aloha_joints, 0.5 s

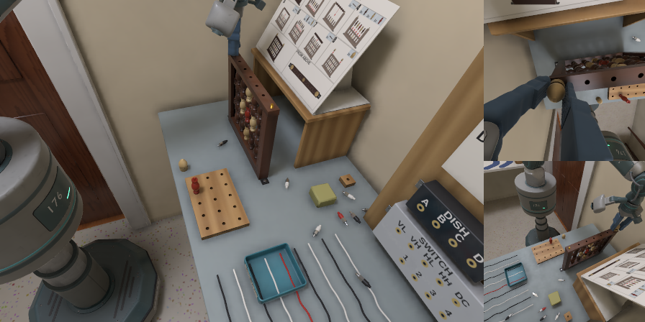R joints -34 52 54 0 74 -138, 625 397 290, -1 -1 -100, -14 -99 1, 26. Torso joints 269. Camera 591 -421 690, 6 67 -74, 100 -6 4
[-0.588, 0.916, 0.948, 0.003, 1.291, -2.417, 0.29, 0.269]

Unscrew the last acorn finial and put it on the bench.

[-0.586, 0.935, 0.909, -0.007, 1.300, -2.939, 0.00, 0.269]
